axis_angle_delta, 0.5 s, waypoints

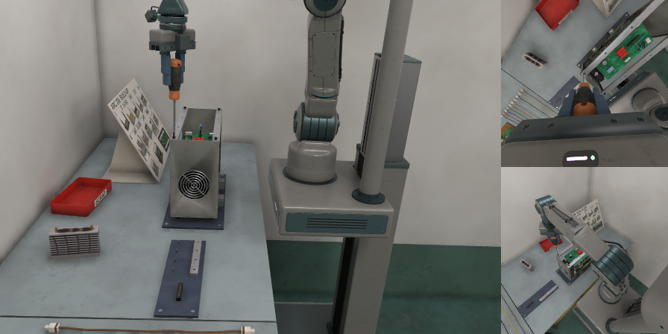R 453 107 403, 0 0 -100, -65 -76 0, 31. Base. Camera 320 1250 639, -6 -92 -38, -100 4 6

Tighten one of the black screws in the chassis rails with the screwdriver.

position: 0.0 -0.1 -0.2; rotation: 0.00 -0.02 -1.00 7.4; gripper: 2.2
base: 0.0 0.0 0.0
